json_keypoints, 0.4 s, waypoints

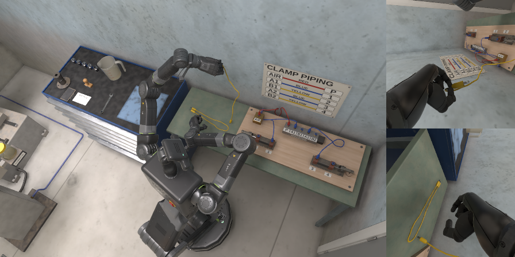R 396 148 120, 78 -13 -62, 17 99 0, 11, tips 18 28 106, 17 66 108, 7 44 74, -10 40 66, -21 39 60. L 559 113 491, 76 0 -64, 0 100 0, 0, tips 18 -39 106, 19 -52 109, 6 -45 62, -10 -43 56, -22 -42 50. Base. Camera -91 -534 1594, 25 42 -87, 66 -73 -16
{"right": {"points": [302.8, 164.6, 194.4, 393.3, 133.0, 120.5, 398.6, 163.7, 120.5], "thumb": [17.6, 28.5, 106.5], "index": [17.3, 65.7, 108.1], "middle": [6.6, 43.6, 74.1], "ring": [-9.6, 39.9, 66.1], "little": [-21.2, 38.7, 59.7]}, "left": {"points": [466.8, 112.7, 568.2, 558.6, 122.8, 490.8, 558.6, 102.8, 490.8], "thumb": [17.5, -38.6, 105.6], "index": [19.3, -51.8, 108.6], "middle": [6.2, -45.1, 62.4], "ring": [-10.2, -42.7, 55.8], "little": [-21.8, -41.7, 50.4]}, "base": [0.0, 0.0, 0.000]}

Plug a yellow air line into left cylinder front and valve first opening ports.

{"right": {"points": [303.1, 163.8, 195.1, 393.3, 132.6, 120.6, 398.5, 164.2, 120.5], "thumb": [17.5, 28.6, 106.4], "index": [17.2, 66.3, 108.1], "middle": [6.6, 43.6, 74.2], "ring": [-9.7, 39.9, 65.6], "little": [-20.7, 38.7, 59.1]}, "left": {"points": [477.7, 114.6, 566.7, 570.7, 125.0, 490.9, 570.7, 105.0, 490.8], "thumb": [18.7, -49.3, 99.9], "index": [21.2, -40.3, 100.7], "middle": [6.2, -44.3, 63.1], "ring": [-10.6, -42.0, 56.4], "little": [-21.1, -41.0, 51.1]}, "base": [0.0, 0.0, -0.001]}
